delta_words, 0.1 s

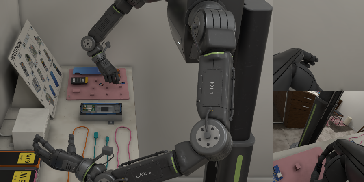R -70 929 1777, 22 97 13, 59 -2 -81, 13, tips 14 21 91, 14 56 92, 5 36 58, -8 34 52, -18 34 46. L -204 722 1040, -43 -17 89, 86 23 46, 81, tips 13 10 103, 18 -89 104, 3 -89 105, -11 -90 102, -24 -88 86. Base. Camera 971, 1 48 88, 100 -3 0

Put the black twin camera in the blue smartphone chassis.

R near 1 cw 11 close 3t500502499i500496498m500500500r500500500l501500501 L right 0 B500500500
